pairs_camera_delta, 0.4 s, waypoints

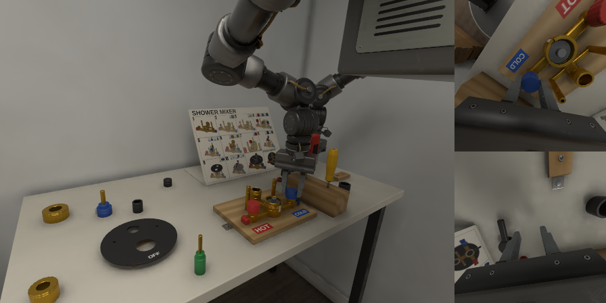R 330 60 999, -4 96 29, 64 25 -73, 40. L 195 119 734, -4 96 29, -90 -16 40, 34. Base. Camera 386, 4 -96 -29

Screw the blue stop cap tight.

R: position x=+0 y=+0 z=+0 | L: position x=-1 y=+1 z=-2 rotation rx=+0.5 ry=-8.7 rz=-2.5 grip=-6 | base forward=+0 left=+0 turn_left=+0.0
